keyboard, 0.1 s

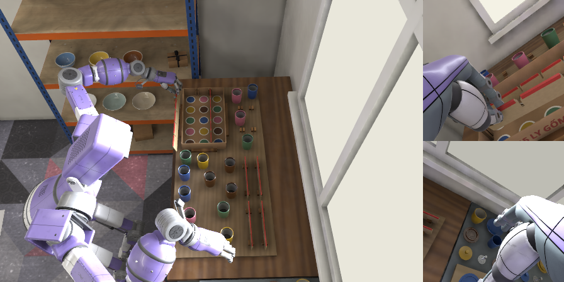R -20 1149 380, 0 100 0, 99 0 -15, 96, tips 15 -12 123, 21 106 124, 4 106 125, -13 107 122. L -193 1352 1206, 36 93 1, -93 36 -1, 0, tips 15 -40 124, 24 -53 125, 5 -53 125, -10 -41 57. Base. Camera 1506, -2 83 56, 100 2 0

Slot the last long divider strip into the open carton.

L> d19 w14 j3 ring 0 -1 -1
